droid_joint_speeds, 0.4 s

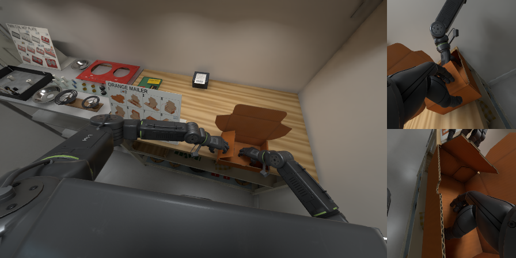R joints -5 43 -22 101 56 -49 -35, 390 -240 876, -2 -4 -100, 64 77 -5, 55, tips 13 7 105, 18 78 105, 3 71 105, -10 72 102, -23 74 92. L joints 54 27 -95 99 67 -27 -16, 380 -77 960, 2 -22 -97, -8 97 -22, 39, tips 13 -14 105, 17 -63 105, 4 -68 105, -11 -72 102, -23 -74 92. Torso joints 909. Base. Head 8 58. Camera 118 11 1565, 53 8 -85, 14 -99 0

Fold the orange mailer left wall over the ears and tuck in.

[0.00, 0.00, 0.00, 0.01, 0.00, 0.00, 0.00, 0.32, 0.000, 0.000, 0.000, 0.000, -0.012, 0.001, 0.001, -0.001, 0.002, 0.000, 0.000, 0.000, 0.000, 0.000, 0.000, 0.04, -0.14, -0.05, -0.16, 0.12, -0.07, -0.14, 0.26, 0.000, 0.000, 0.000, 0.000, -0.010, -0.001, -0.001, -0.008, -0.001, 0.000, 0.000, 0.000, 0.000, 0.000, 0.000, 0.000, 0.000, 0.000, 0.000, 0.00, 0.00]
